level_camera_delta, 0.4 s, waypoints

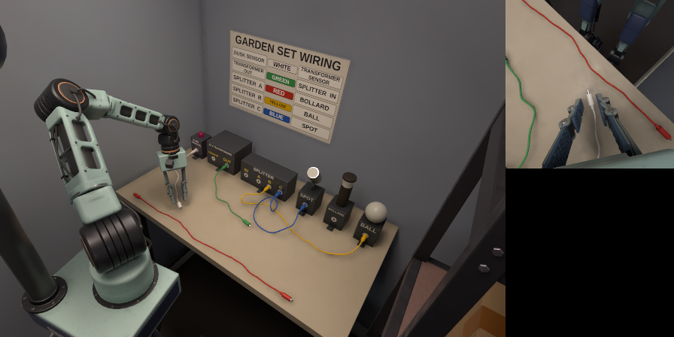R -235 807 866, 11 97 -24, -91 0 -41, 32. Base. Camera 857, 3 60 80, 100 -6 0

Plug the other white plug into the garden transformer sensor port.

R500526501500499500500 B500500500
